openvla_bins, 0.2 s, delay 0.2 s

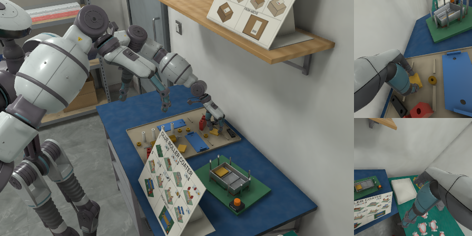R -97 -53 939, 6 83 56, 92 17 -34, 119, tips 21 -14 152, 30 130 154, 6 130 155. L 218 63 1824, 6 83 55, -81 -27 51, 17, tips 21 -32 153, 23 -84 155, 9 -54 84. Base. Camera 1118, -6 -83 -56

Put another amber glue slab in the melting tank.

128 128 128 128 128 128 255 128 128 128 128 128 128 128 128 128 128 121 123 128 128 128 4 128 128 128 128 128 128 128 128 128 128 128 128
